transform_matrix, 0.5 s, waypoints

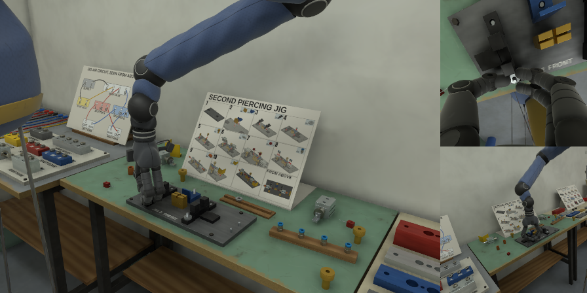R 514 -167 31, 1 0 -100, -69 -72 0, 7, tips 0 -17 159, 15 11 161, -15 15 160. Base. Camera -317 -604 521, 91 25 -34, 27 -96 2
matrix: 0.720 -0.694 0.006 0.514 -0.694 -0.720 0.001 -0.167 0.003 -0.005 -1.000 0.031; gripper: 0.007; thumb: 0.000 -0.017 0.159; index: 0.015 0.011 0.161; middle: -0.015 0.015 0.160
base: 0.000 0.000 0.000

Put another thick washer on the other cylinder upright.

matrix: 0.720 -0.694 0.006 0.514 -0.694 -0.720 0.002 -0.167 0.003 -0.006 -1.000 0.027; gripper: 0.009; thumb: 0.000 -0.018 0.159; index: 0.015 0.014 0.161; middle: -0.015 0.017 0.160
